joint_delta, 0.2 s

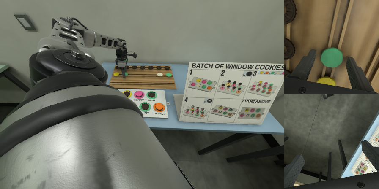R joints 111 42 -66 115 -56 115 -95, 305 -152 400, 0 0 -100, 0 100 0, 110. L joints 58 88 -88 67 -78 62 -60, 302 642 29, 0 0 -100, -58 -81 0, 58. Torso joints 479. Base. Head 57 50. Camera 82 65 498, 35 54 -77, 84 -54 0

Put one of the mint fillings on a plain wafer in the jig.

L500500500500500500500479 B500500500 E500500
